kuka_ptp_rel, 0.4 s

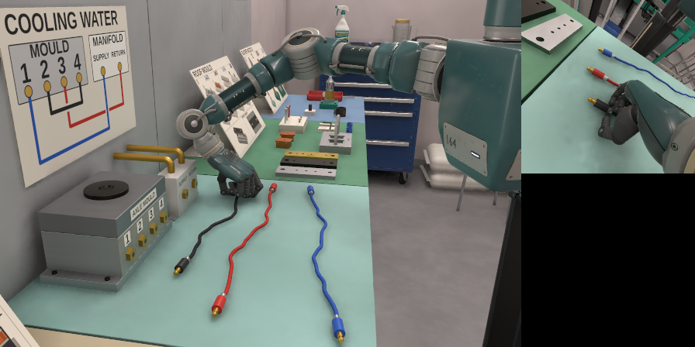R joints 96 52 -126 74 -60 95 38, 448 -364 -5, -4 -13 -99, -93 38 -1, 12, tips 18 28 106, 18 67 107, 6 43 75, -10 40 66, -21 39 60. Torso joints 627. Base. Camera 532 715 456, -12 -93 -34, -99 12 0

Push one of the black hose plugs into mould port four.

PTP_REL {A1 0.23, A2 -0.01, A3 0.11, A4 -0.03, A5 0.06, A6 0.35, A7 0.07}
GRIP(9.2)
SET_thumb({thumb_x 1.2, thumb_y 4.9, thumb_z 0.7})
SET_index({index_x 0.3, index_y -3.7, index_z 0.3})
